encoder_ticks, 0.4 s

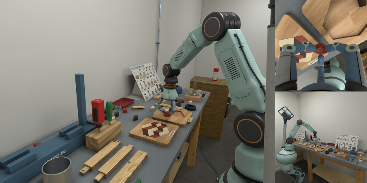R joints 24 16 108 5 47 124, 399 -181 80, -1 0 -100, -88 -48 1, 28, tips 0 -23 132, 18 10 132, -19 11 133. Torso joints 233. Base. Camera -35 677 487, 59 -76 -29, -79 -62 2
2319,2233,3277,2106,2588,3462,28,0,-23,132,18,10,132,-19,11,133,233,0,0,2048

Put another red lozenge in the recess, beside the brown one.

2406,2346,3099,2113,2656,3532,13,0,-22,132,16,9,131,-15,9,131,233,0,0,2048
